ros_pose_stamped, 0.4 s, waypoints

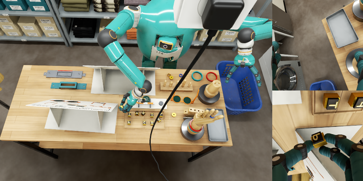R 511 -279 954, 14 -53 -83, 99 7 12, 12, tips 0 -15 145, 12 19 147, -12 9 144. L 453 346 1170, 63 16 -76, -34 -82 -46, 126, tips 0 75 145, 12 -74 147, -12 -74 147. Base. Camera 960 -209 2066, -45 1 -89, -1 100 1
right_pose: {position: {x: 0.5112, y: -0.2791, z: 0.9537}, orientation: {x: 0.667, y: 0.687, z: -0.149, w: 0.246}}
right_gripper: {position: 0.0123}
right_thumb: {thumb_x: 0.0000, thumb_y: -0.0151, thumb_z: 0.1449}
right_index: {index_x: 0.0115, index_y: 0.0192, index_z: 0.1474}
right_middle: {middle_x: -0.0115, middle_y: 0.0094, middle_z: 0.1439}
left_pose: {position: {x: 0.4534, y: 0.3461, z: 1.1704}, orientation: {x: -0.906, y: 0.244, z: -0.300, w: 0.172}}
left_gripper: {position: 0.1261}
left_thumb: {thumb_x: 0.0000, thumb_y: 0.0751, thumb_z: 0.1454}
left_index: {index_x: 0.0115, index_y: -0.0741, index_z: 0.1465}
left_middle: {middle_x: -0.0115, middle_y: -0.0741, middle_z: 0.1465}
base: {forward: 0.0000, left: 0.0000, turn_left: 0.000}

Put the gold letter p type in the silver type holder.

right_pose: {position: {x: 0.4985, y: -0.2980, z: 1.0360}, orientation: {x: 0.719, y: 0.678, z: -0.085, w: 0.126}}
right_gripper: {position: 0.0000}
right_thumb: {thumb_x: 0.0000, thumb_y: -0.0073, thumb_z: 0.1424}
right_index: {index_x: 0.0115, index_y: 0.0075, index_z: 0.1433}
right_middle: {middle_x: -0.0115, middle_y: 0.0091, middle_z: 0.1438}
left_pose: {position: {x: 0.4531, y: 0.3460, z: 1.1712}, orientation: {x: -0.906, y: 0.242, z: -0.303, w: 0.168}}
base: {forward: -0.0002, left: -0.0002, turn_left: 0.000}
